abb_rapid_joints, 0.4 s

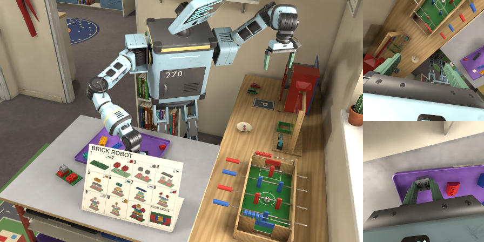R joints 98 46 -110 79 -91 64 62, 520 -345 24, -1 0 -100, -47 -88 1, 30. L joints -11 143 39 76 134 -98 20, 473 354 512, 0 0 -100, 0 -100 0, 110. Torso joints 479. Base. Camera 1686 -427 1175, -78 21 -59, 24 97 3
T_ROB_R: MoveAbsJ [97.6,46.5,-109.8,79.3,-91.0,63.9,62.3], vmax, fine, tool0;
T_ROB_R: g_MoveTo 30.3;
T_ROB_L: MoveAbsJ [-11.3,142.9,39.0,76.1,134.4,-98.4,20.3], vmax, fine, tool0;
T_ROB_L: g_MoveTo 110.0;
Set_torso [479.2];
Set_base [0.0,0.0,0.0];

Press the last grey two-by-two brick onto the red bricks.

T_ROB_R: MoveAbsJ [101.0,50.2,-109.0,84.6,-91.1,66.9,64.4], vmax, fine, tool0;
T_ROB_R: g_MoveTo 0.0;
T_ROB_L: MoveAbsJ [-11.3,142.9,39.0,76.2,134.4,-98.4,20.4], vmax, fine, tool0;
Set_base [-0.1,-0.1,0.0];
